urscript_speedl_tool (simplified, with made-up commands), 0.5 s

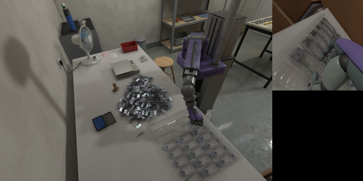R 311 804 517, -10 99 -7, 44 -2 -90, 12, tips 18 24 105, 18 70 105, 7 33 70, -8 29 65, -17 31 57. Base. Camera 819, -6 68 73, 100 9 0

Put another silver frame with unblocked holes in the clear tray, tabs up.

speedl(in_tool([-0.002, 0.002, -0.015, 0.00, 0.00, 0.00]), a=5)
rq_move(198)
set_thumb([0.000, -0.009, 0.002])
set_index([-0.002, 0.013, 0.000])
set_middle([0.000, 0.005, 0.018])
set_ring([-0.002, 0.004, 0.018])
set_little([-0.002, 0.000, 0.018])
set_base([0.000, 0.000, 0.000])
